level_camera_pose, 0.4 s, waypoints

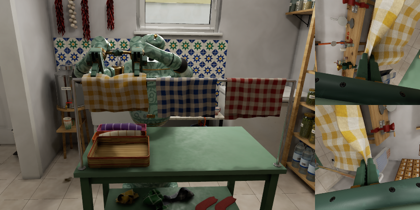R -264 163 912, 3 54 -84, 3 -84 -54, 2. L -85 160 923, 5 53 -84, -2 85 53, 2. Base. Camera 596, 0 30 95, 100 -2 0
R434541478503554416503416446002 L479540481505553416498585553002 B500500500

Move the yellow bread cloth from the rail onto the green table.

R434540479503554416503416446004 L479539482505553416498585553005
